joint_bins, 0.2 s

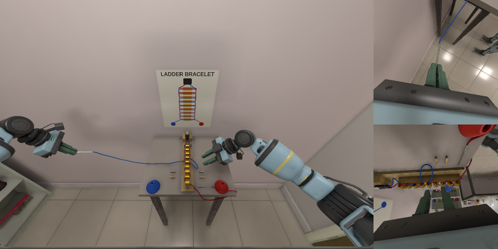R joints 60 36 -54 92 89 -66 118, 484 -87 110, 0 71 -71, -99 -12 -12, 26. L joints 67 68 -52 69 95 -75 -80, 507 540 140, 23 -28 -93, -95 -29 -14, 3. Torso joints 487. Base. Head 0 40. Camera 138 0 620, 77 0 -64, 0 -100 0

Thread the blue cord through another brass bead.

129 128 128 129 128 128 129 61 142 126 126 96 121 120 107 1 127 128 128 128 128 128
